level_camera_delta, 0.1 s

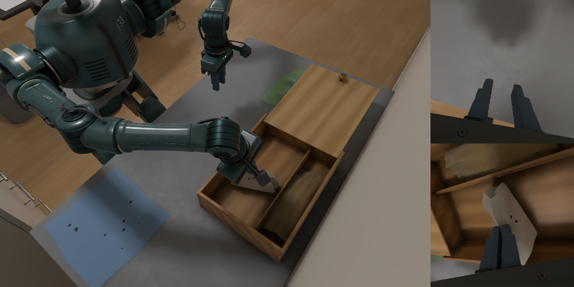R 52 619 375, 30 92 24, -58 38 -73, 2. L -26 614 688, 0 100 1, -49 1 -87, 28. Base. Camera 739, -5 80 59, 100 6 0

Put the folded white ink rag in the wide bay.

R497503496499500502498 L500500500
